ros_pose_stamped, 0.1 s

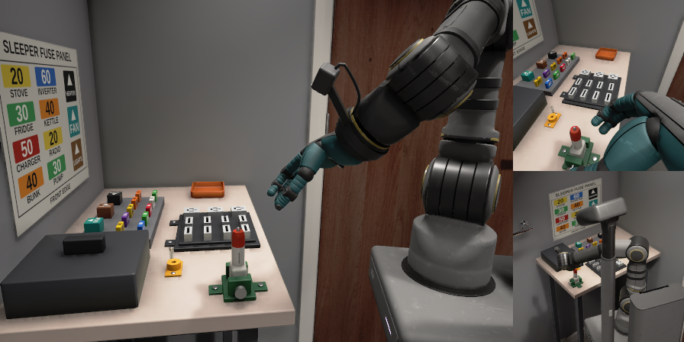R 348 189 1044, 62 22 -75, 18 -97 -14, 50, tips 13 8 105, 20 71 106, 5 70 105. Base. Camera 314 629 1188, 14 -96 -24, -99 -15 2
pose: {position: {x: 0.3476, y: 0.1885, z: 1.0436}, orientation: {x: -0.934, y: -0.058, z: -0.340, w: 0.098}}
gripper: {position: 0.0501}
thumb: {thumb_x: 0.0129, thumb_y: 0.0079, thumb_z: 0.1046}
index: {index_x: 0.0197, index_y: 0.0707, index_z: 0.1056}
middle: {middle_x: 0.0055, middle_y: 0.0704, middle_z: 0.1052}
base: {forward: 0.0000, left: 0.0000, turn_left: 0.000}

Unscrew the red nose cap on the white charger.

pose: {position: {x: 0.3625, y: 0.1732, z: 1.0325}, orientation: {x: -0.951, y: -0.024, z: -0.294, w: 0.094}}
gripper: {position: 0.0506}
thumb: {thumb_x: 0.0130, thumb_y: 0.0075, thumb_z: 0.1046}
index: {index_x: 0.0196, index_y: 0.0701, index_z: 0.1057}
middle: {middle_x: 0.0054, middle_y: 0.0702, middle_z: 0.1053}
